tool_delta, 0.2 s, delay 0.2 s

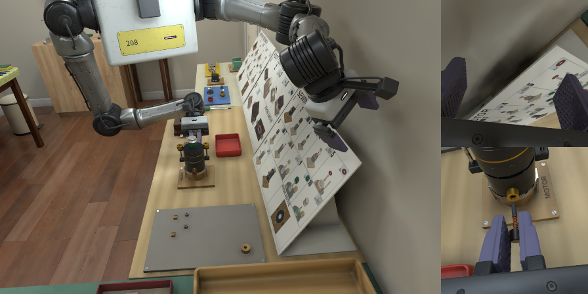R -114 541 888, 4 48 -88, -100 0 -4, 13. L 242 284 517, 60 79 13, -65 57 -50, 94. Base. Camera 1415, -3 53 85, 100 5 0

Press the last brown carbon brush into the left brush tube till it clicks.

R503500505500500500487 L500500500 B500500500
